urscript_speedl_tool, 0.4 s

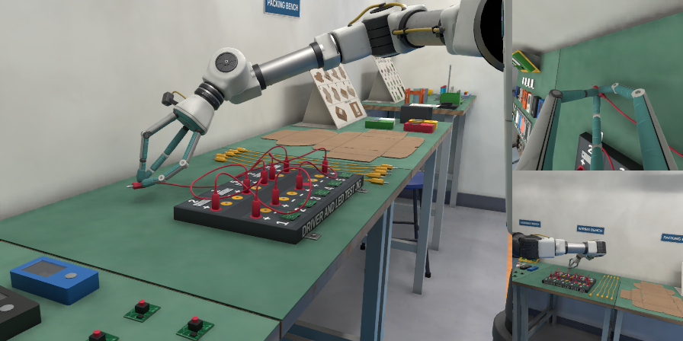R -224 256 922, -58 72 -38, 60 69 39, 2, tips 0 -4 197, 9 3 198, -9 3 198. Base. Camera 1102, 0 25 97, 100 -1 0

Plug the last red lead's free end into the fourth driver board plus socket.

speedl(in_tool([0.002, -0.049, -0.138, -0.50, -0.01, 0.06]), a=5)
rq_move(255)
set_thumb([0.000, 0.000, 0.000])
set_index([0.000, 0.000, 0.000])
set_middle([0.000, 0.000, 0.000])
set_base([0.000, 0.000, 0.000])
